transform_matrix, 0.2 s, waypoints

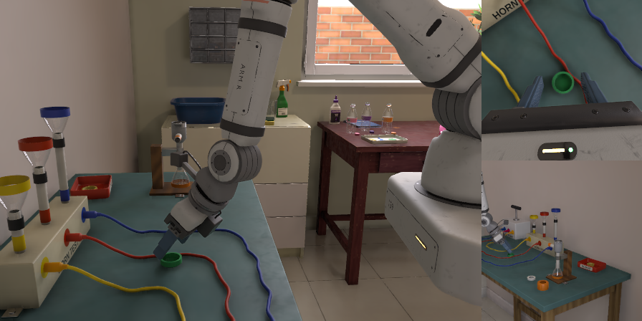R 588 17 43, 55 -23 -80, -40 -92 0, 61. Camera 420 706 398, 5 -96 -26, -100 -6 1
matrix: 0.737 -0.399 0.546 0.588 -0.322 -0.917 -0.234 0.017 0.595 -0.003 -0.804 0.043; gripper: 0.061

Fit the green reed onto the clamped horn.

matrix: 0.737 -0.399 0.546 0.592 -0.322 -0.917 -0.234 0.015 0.594 -0.003 -0.804 0.028; gripper: 0.058
